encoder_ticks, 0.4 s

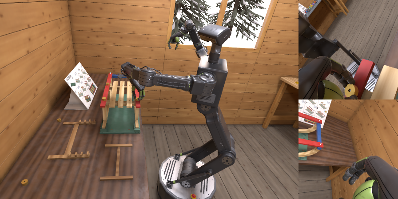R joints 85 78 -30 114 85 -114 38, 360 -404 478, 0 0 -100, 98 -18 0, 34, tips 15 22 125, 24 71 126, 6 72 126, -10 40 66, -22 39 60. L joints 95 20 -103 67 121 -110 -141, 462 140 220, 0 -1 -100, 98 -17 1, 19, tips 15 -29 124, 24 -61 125, 6 -64 126, -10 -43 56, -22 -42 51. Torso joints 459. Base. Camera 66 1186 831, 25 -84 -48, -94 -32 7
3014,2934,1707,3350,3011,755,2483,34,15,22,125,24,71,126,6,72,126,-10,40,66,-22,39,60,3126,2273,878,2814,3427,793,440,19,15,-29,124,24,-61,125,6,-64,126,-10,-43,56,-22,-42,51,459,0,0,2048

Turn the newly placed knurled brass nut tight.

3020,2927,1707,3346,3009,747,2483,35,15,22,125,24,72,126,6,71,126,-10,40,66,-21,39,59,3159,2236,829,2848,3366,767,251,31,15,-22,125,24,-70,125,6,-71,126,-10,-42,58,-22,-41,52,457,0,0,2048
